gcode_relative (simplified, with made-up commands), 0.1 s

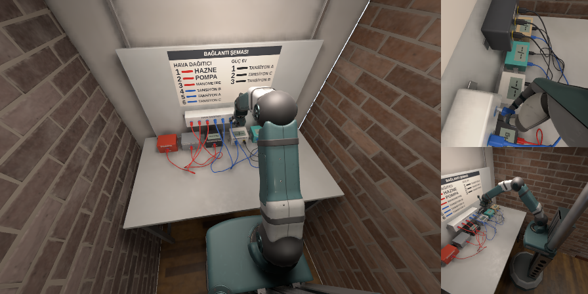R 719 6 199, 56 52 -65, -16 -70 -70, 2, tips 16 33 124, 16 56 126, 7 45 63. Base. Head -7 50. Camera 15 164 811, 64 -8 -77, -12 -99 0

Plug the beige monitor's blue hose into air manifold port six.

G91 G1 X1.7 Y0.1 Z1.9 A0.3 B0.8 C-1.3 S0.0
